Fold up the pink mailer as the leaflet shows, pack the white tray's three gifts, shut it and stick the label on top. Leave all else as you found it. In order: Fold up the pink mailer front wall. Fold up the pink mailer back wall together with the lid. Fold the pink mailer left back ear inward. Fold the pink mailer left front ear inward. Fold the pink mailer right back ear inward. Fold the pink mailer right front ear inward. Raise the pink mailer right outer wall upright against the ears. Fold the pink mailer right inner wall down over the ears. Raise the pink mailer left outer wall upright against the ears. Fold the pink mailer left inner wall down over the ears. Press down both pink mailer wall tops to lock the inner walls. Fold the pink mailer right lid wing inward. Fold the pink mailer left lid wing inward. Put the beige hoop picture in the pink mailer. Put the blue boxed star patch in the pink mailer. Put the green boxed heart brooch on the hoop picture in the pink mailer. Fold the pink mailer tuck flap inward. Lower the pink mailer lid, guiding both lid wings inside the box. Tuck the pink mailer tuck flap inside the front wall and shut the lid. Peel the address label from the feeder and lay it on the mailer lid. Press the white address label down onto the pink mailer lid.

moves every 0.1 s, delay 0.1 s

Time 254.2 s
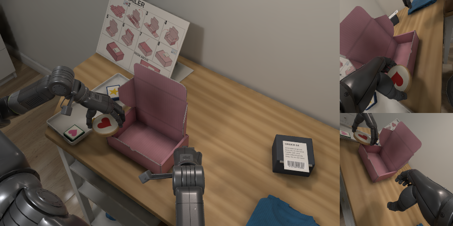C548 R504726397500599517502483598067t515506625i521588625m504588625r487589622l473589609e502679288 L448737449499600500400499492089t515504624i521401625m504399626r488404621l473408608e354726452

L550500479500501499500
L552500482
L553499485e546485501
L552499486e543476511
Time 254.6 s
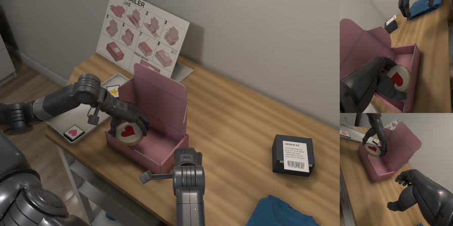C548 R504726397500599517502483598067t515506625i521588625m504588625r487589622l473589609e502679288 L470737441499600500400499493089t515504624i521401625m504399626r488404621l473408608e374724450

L542499490e535478508
L531500493
L516499496
hold
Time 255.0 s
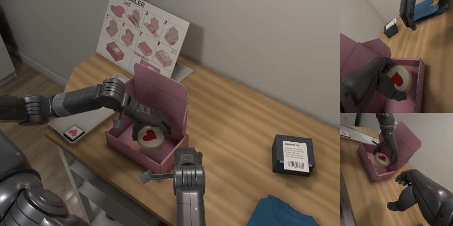C548 R504726397500599517502483598067t515506625i521588625m504588625r487589622l473589609e502679288 L481738439499600500400499493089t515504624i521401625m504399626r488404621l473408608e385718451

hold
hold
R499499500
hold
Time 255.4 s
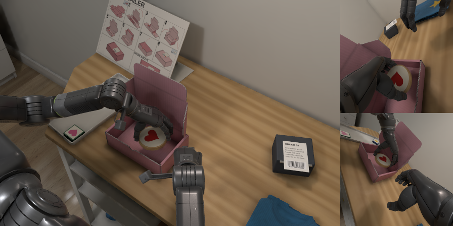C548 R504726397500598517502483598067t515506625i521588625m504588625r487589622l473589609e502679288 L481738439500600500400500493089t515504624i521401625m504399626r488404621l473408608e385718451

hold
L498499501
hold
hold
hold
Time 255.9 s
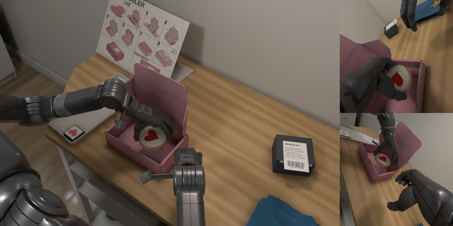C548 R504726397500599517502483598067t515506625i521588625m504588625r487589622l473589609e502679288 L481738439500600500400500493089t515504624i521401625m504399626r488404621l473408608e385718451

L501508502
L502518503
L501528503
L500532502
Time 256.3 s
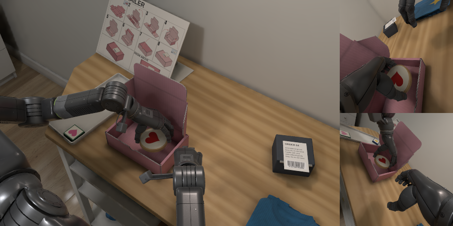C548 R504726397500599517502483598067t515506625i521588625m504588625r487589622l473589609e502679288 L481744440500600500400500493089t515504624i521401625m504399626r488404621l473407608e384720450

L499535501
L499532500
L498522500
L499510501
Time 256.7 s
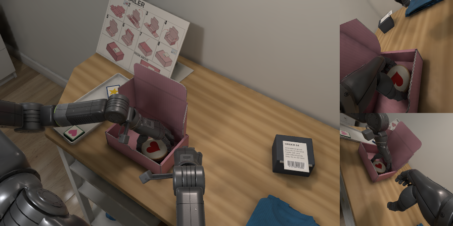C548 R504726397500599517502483598067t515506625i521588625m504588625r487589622l473589609e502679288 L481757440500600500400500493089t515504624i521401625m504399626r488404621l473407608e381723447

L499505501
L499505500
L499505500
L499503500
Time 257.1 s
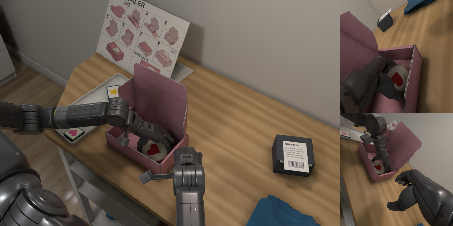C548 R504726397500599517502483598067t515506625i521588625m504588625r487589622l473589609e502679288 L481759440500600500400500493089t515504624i521401625m504399626r488404621l473407608e380724447

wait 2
Lt500491501i499506501m501502500r500502500l500499500
Lt501500500i500501500m500501500r500501500l500501500
Lt500501500i500499500m500499500r500499500l500499500
Lt500501500i500498500m500498500r500498500l500498499
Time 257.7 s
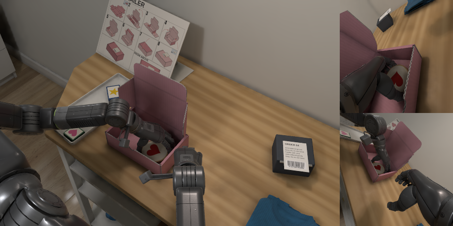C548 R504726397500599517502483598067t515506625i521588625m504588625r487589622l473589609e502679288 L481759440500600500400500493093t515506624i521398625m504398625r487402621l472406607e380724446

Lt500501500i500498500m500497500r500497500l500497499
Lt500502500i500498500m500496500r500497500l500498499
Lt500507499i500495499m500496500r500491500l500492496
Lt500506499i500496499m500496500l500492496
Lm500496500l500493496
Ll499495497
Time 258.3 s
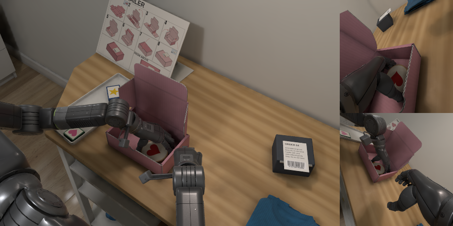C548 R504726397500598517502483598067t515506625i521588625m504588625r487589622l473589609e502679288 L481759440500600500400500493096t515513623i521394624m504394625r487394621l473398604e380724446

Lm500497500l499498499
Ll500499500
Lt500499501m500499500l500500501
hold
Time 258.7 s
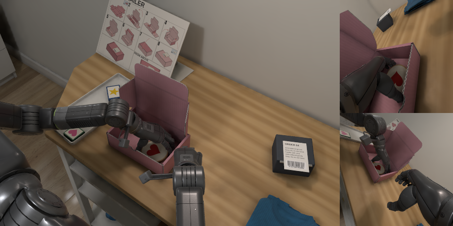C548 R504726397500598517502483598067t515506625i521588625m504588625r487589622l473589609e502679288 L481759440500600500400500492096t515513623i521394624m504392625r487393621l472396602e380724446

Li500501500
Lm500501500
hold
Lm500502500
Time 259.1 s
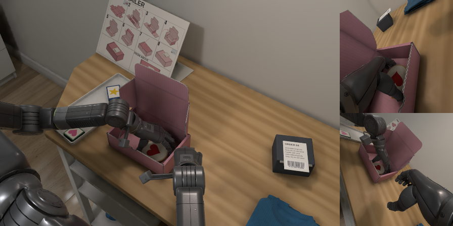C548 R504726397500599517502483598067t515506625i521588625m504588625r487589622l473589609e502679288 L481759440500600500400500493096t515512623i521395624m504392625r487393621l472397603e380724446

Lm500502500
Lt500501500m500502500
Lm500502501
Lm500502501
hold
Lm500502500
L499498500
L499495500
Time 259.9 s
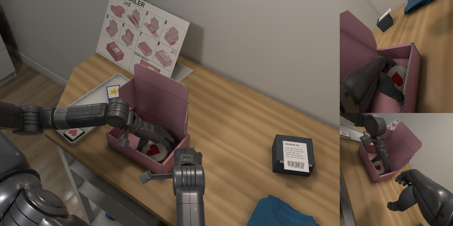C548 R504726397500598517502483598067t515506625i521588625m504588625r487589622l473589609e502679288 L481759440500600500400500493096t515512623i521395624m504394625r487393621l472397603e380724446

L499486500
L499474500m500499500
L496462500
L491453500
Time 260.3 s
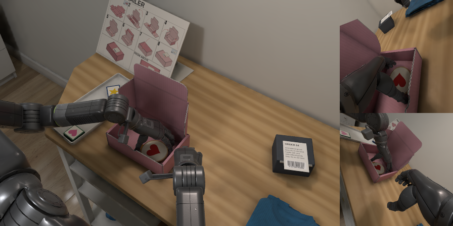C548 R504726397500599517502483598067t515506625i521588625m504588625r487589622l473589609e502679288 L481748440500600500400500493096t515512623i521395624m504394625r487393621l472397603e382722448

L479456503
L463470508
L450486513500499501500
L445495514
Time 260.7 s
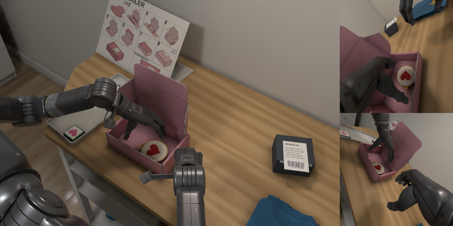C548 R504726397500599517502483598067t515506625i521588625m504588625r487589622l473589609e502679288 L465737443500600501400500492096t515512623i521395624m504394625r487393621l472397603e374721454

L444498516
L446500519500499500500
L447500523
L450500527500498501500
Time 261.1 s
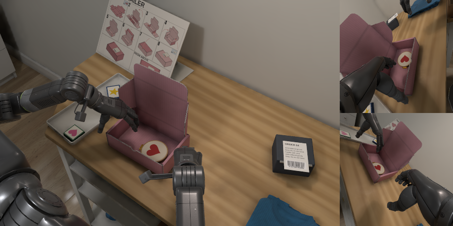C548 R504726397500598517502483598067t515506625i521588625m504588625r487589622l473589609e502679288 L447737449500600501400500491096t515512623i521395624m504394625r487393621l472397603e352721459

L452500533500498501500
L456500536499497500500l500498499
L466500543499497500500
L482501549500497500500
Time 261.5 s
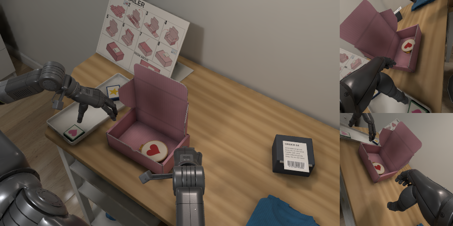C548 R503726397500598517502483598067t515506625i521588625m504588625r487589622l473589609e502679288 L429737464500600500401500487096t515513623i521395624m504394625r487393621l472396602e332715462

L498502554500497501500
L509503555500497501500
L515503554500497500500
L517503554501497500500
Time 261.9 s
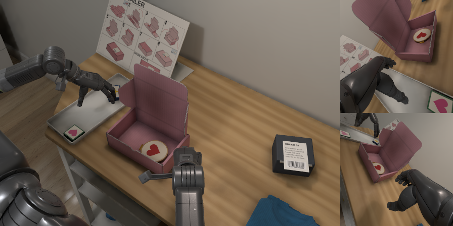C548 R504726397500599517502483598067t515506625i521588625m504588625r487589622l473589609e502679288 L431738486499600500401499483096t515513623i521395624m504394625r487393621l472395602e334711466

L517502553501497500500
L516502553501497500500
L514502548
L511501538500498499500
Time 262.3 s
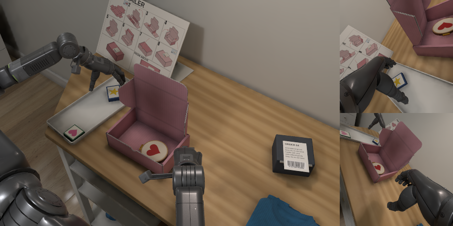C548 R504726397500599517502483599067t515506625i521588625m504588625r487589622l473589609e502679288 L437740507499600500402499480096t515512623i521395624m504394625r487393621l472395602e346708470

L507500523
L503500510
L500499502
L499499499501500500500
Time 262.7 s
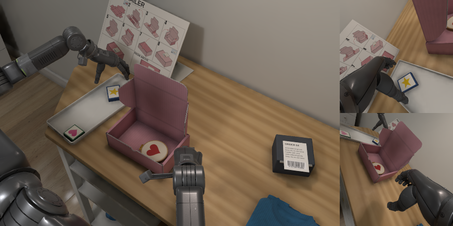C548 R504726397500599517502483599067t515506625i521588625m504588625r487589622l473589609e502679288 L439740513500600500402500478096t515512623i521395624m504394625r487393621l472395602e350707471

hold
hold
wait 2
L499506500t500495501i500510501m500505500r500506500l500504502
L498514501
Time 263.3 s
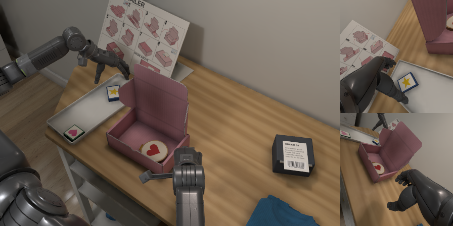C548 R504726397500599517502483598067t515506625i521588625m504588625r487589622l473589609e502679288 L439740513500600500402500478096t515512623i521395624m504394625r487393621l472396602e350707471

L498521501t500495501i500509501m500505500r500505500
L498523501t500493501i500508501m500505500r500506500
L499524500i500507500m500505500r500506500
L499524499t500495500i500506500m500505500r500506500l500497499
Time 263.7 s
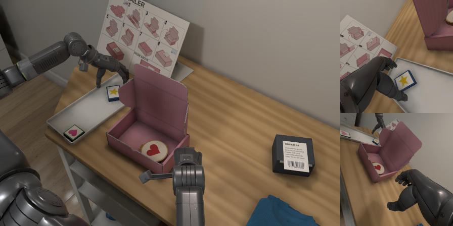C548 R504726397500599517502483598067t515506625i521588625m504588625r487589622l473589609e502679288 L438749513500600500402500478084t515504625i521409625m504401625r488402621l472399604e350710469

L499521500t500496500i500505500m500505500r500506500l500496498
L499518500t500497500i500506500m500505500r500506500
L500512500t500496500i500506500m500505500r500506500
L500508499t500496500i500505500m500505500r500505500
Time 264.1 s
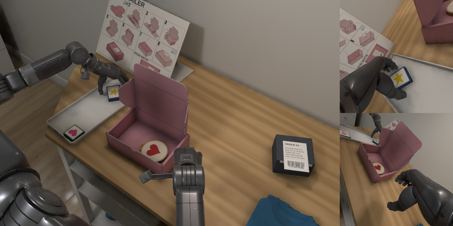C548 R504726397500599517502483598067t515506625i521588625m504588625r487589622l473589609e502679288 L438757513499600500402500478073t515499625i521416625m504408625r488410621l472395602e351712467

Lt500496500i500505500m500505500r500506500
Lt500496500i500505500m500505500r500505500
Lt500496500i500505500m500505500r500505500
Lt500496500i500505500m500505500r500505500
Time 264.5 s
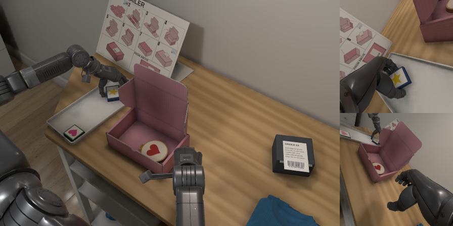C548 R504726397500599517502483598067t515506625i521588625m504588625r487589622l473589609e502679288 L439759513500600500402500478061t515494625i521422625m504414625r488416621l472395602e351712467

Lt500497500i500505500m500505500r500505500
Lt500501500i501500500m500505500r500505500
Li500499500m500505500r500505500
Lm500505500r500505500
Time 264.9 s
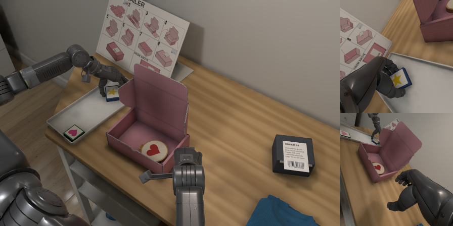C548 R504726397500599517502483598067t515506625i521588625m504588625r487589622l473589609e502679288 L439759513500600500402500478056t515494625i521424625m504421625r488423621l472395602e351712467

Lm500505500r500505500
L499498500m500505500r500505500
L499491500m500505500r500499500
L499481500t499500500m500505500
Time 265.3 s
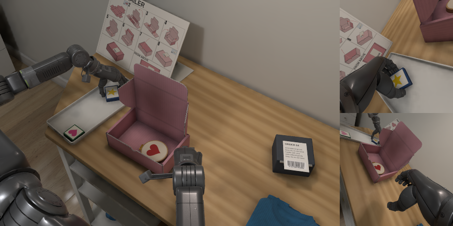C548 R504726397500599517502483598067t515506625i521588625m504588625r487589622l473589609e502679288 L438759513500600500402500478055t515495625i521424625m504426625r488427622l472395602e350712467

L499468497500499500500t500499500m499500500r500501500
L498461491500498500500t500493500i500503499m500501499r500501500
L493466475500495500500t500487500i500506499m500502499
L488476458500492500500t500485499i500507499m501504499r500502500l500501500
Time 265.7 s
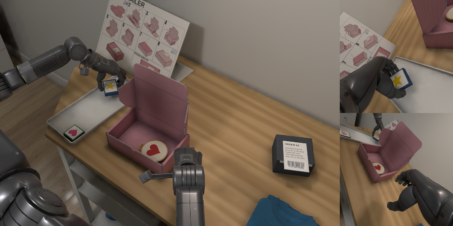C548 R504726397500599517502483599067t515506625i521588625m504588625r487589622l473589609e502679288 L438745509500600501403500475052t516493625i521426625m504426625r488426622l472395602e347710469

L485485446500490500500m500505499
L485489445500489500500t500486499i500508499m500507498
L485492444499488500500r500503499
L486493444499488500500l500517507
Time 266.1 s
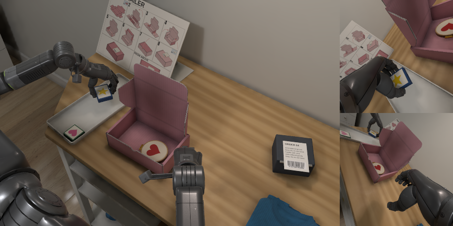C548 R504726397500599517502483598067t515506625i521588625m504588625r487589622l473589609e502679288 L433740490500600501407500463050t516492624i521427625m504427625r488427622l472397602e336714464

L489493444499488500500
L496494444499488500500
L511495447500488500500
L526497453500489501500
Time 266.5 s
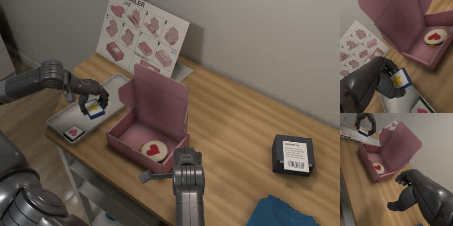C548 R503726397500599517502483598067t515506625i521588625m504588625r487589622l473589609e502679288 L431737465500600501416501445050t516493624i521427625m504427625r488428621l472413609e338721457

L540498460499490501500
L547499469499490501500
L551500483500491500500
L552500495500491500500
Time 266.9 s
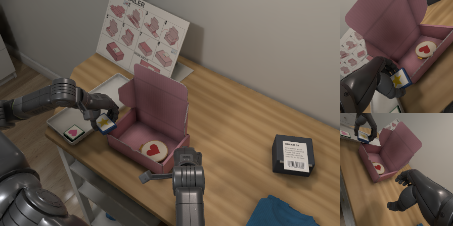C548 R504726397500599517502483598067t515506625i521588625m504588625r487589622l473589609e502679288 L446737453499600500424500435050t516493624i521427625m504428625r488428621l472413609e363726451

L542500506500494500500
L530499511500496499500
L515499510
hold
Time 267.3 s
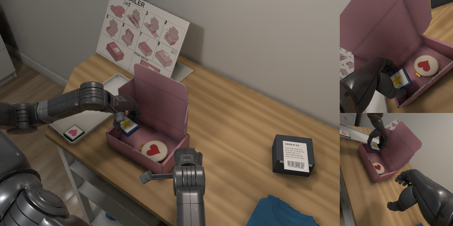C548 R504726397500599517502483598067t515506625i521588625m504588625r487589622l473589609e502679288 L463737455499600500430500429050t516493624i521427625m504428625r488428621l472413609e375724449

L499499500500500500500
hold
hold
L500509502t499485499m501505499r500501500l500501500
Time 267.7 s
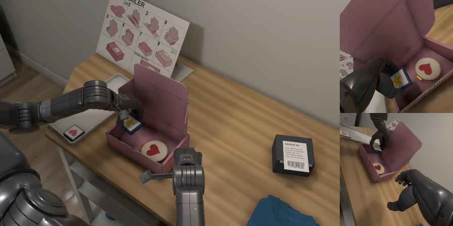C548 R504726397500598517502483598067t515506625i521588625m504588625r487589622l473589609e502679288 L463737455499600500430500429050t516493624i521427625m504428625r488428621l472413609e376724449

L500520503e492503500
L500529503
L500532502
L499534500
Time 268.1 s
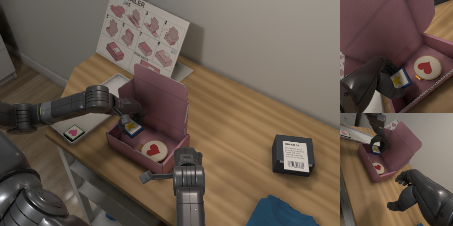C548 R504726397500599517502483598067t515506625i521588625m504588625r487589622l473589609e502679288 L463748456499600500430500429050t515492624i521427625m504427625r488427621l472414609e372726448

L499532500
L499522500
L499511501
L499505501
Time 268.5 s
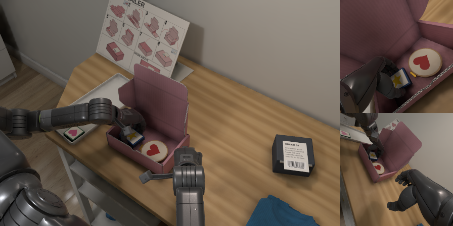C548 R504726397500598517502483598067t515506625i521588625m504588625r487589622l473589609e502679288 L463757456499600500430500429050t515492624i521427625m504427625r488427621l472414609e369728445

L499505500
L499504500
L499503500
hold
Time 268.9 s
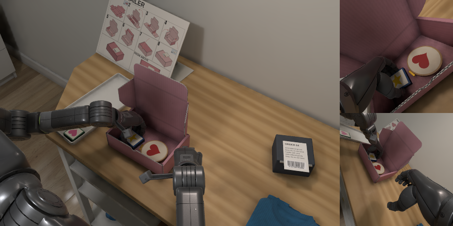C548 R504726397500598517502483598067t515506625i521588625m504588625r487589622l473589609e502679288 L463759456500600500430500429050t515493624i521427625m504427625r488427621l472414609e369729445

hold
Lt500489499i499505499m500504499l500501500
Lt500496500i500502500m500502500r500501500l500501500
Lt500501500i500499500m500499500r500499500l500499500
Lt500501500i500498500m500498500r500498500l500497500
Lt500501500i500498500m500498500r500497500l500497500
Lt500502500i500497500m500497500r500497500l500498500
Lt500505500i500492500m500492500r500493500l501498500
